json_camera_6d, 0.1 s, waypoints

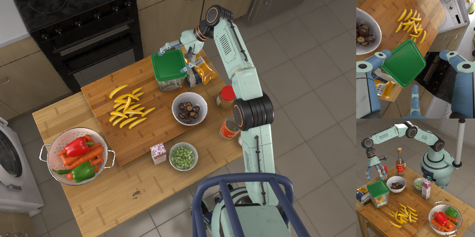R -16 -249 1162, -62 37 69, -55 -83 -5, 113, tips 0 -65 146, 55 32 146, -57 31 146. Camera 1294, 4 -33 -94
{"arm": {"position": [-0.016, -0.249, 1.162], "rotation": [-0.559, 0.414, -0.719, -0.550, -0.834, -0.052], "gripper": 0.113, "thumb": [0.000, -0.065, 0.146], "index": [0.055, 0.032, 0.146], "middle": [-0.057, 0.031, 0.146]}}

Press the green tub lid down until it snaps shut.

{"arm": {"position": [0.016, -0.244, 1.139], "rotation": [-0.561, 0.416, -0.716, -0.556, -0.830, -0.047], "gripper": 0.112, "thumb": [0.000, -0.064, 0.147], "index": [0.055, 0.032, 0.146], "middle": [-0.056, 0.032, 0.146]}}
